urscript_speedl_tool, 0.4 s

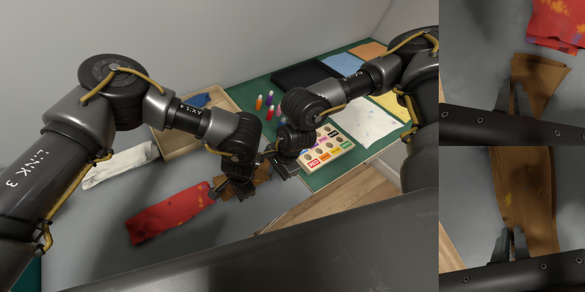R 183 574 280, -5 100 -2, -44 0 90, 10. L 59 573 222, 6 100 3, -44 0 90, 9. Base. Head -14 55. Camera 590, 0 82 57, 100 0 0

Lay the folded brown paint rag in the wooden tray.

speedl(in_tool([-0.001, 0.007, 0.001, 0.00, 0.00, 0.00]), a=5) # right
rq_move(240) # right
speedl(in_tool([0.000, 0.008, 0.001, 0.00, 0.00, 0.00]), a=5) # left
rq_move(241) # left
set_base([0.000, 0.000, 0.000])
set_head([0.00, 0.00])
